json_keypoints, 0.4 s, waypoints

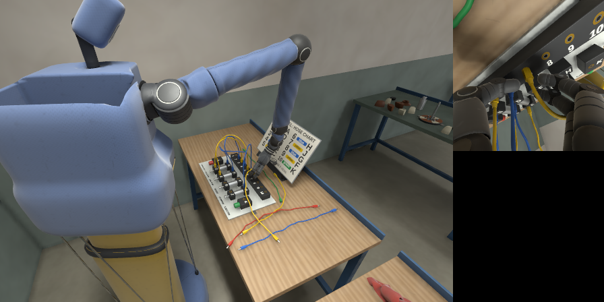R 350 -599 919, -14 53 -84, -91 26 32, 26, tips 0 -26 160, 15 25 160, -15 20 159. Base. Camera -723 -418 1847, 82 -2 -57, -4 -100 -2
{"arm": {"points": [367.4, -662.5, 1019.6, 371.2, -605.5, 911.5, 329.1, -593.3, 926.4], "thumb": [0.0, -26.3, 160.2], "index": [15.2, 24.6, 159.9], "middle": [-15.2, 20.3, 159.4]}, "base": [0.0, 0.0, 0.000]}

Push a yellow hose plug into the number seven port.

{"arm": {"points": [366.8, -661.5, 1020.5, 374.5, -605.7, 911.1, 325.0, -591.4, 928.4], "thumb": [0.0, -28.0, 159.1], "index": [15.2, 25.3, 159.9], "middle": [-15.2, 30.8, 160.2]}, "base": [-0.1, 0.0, 0.000]}
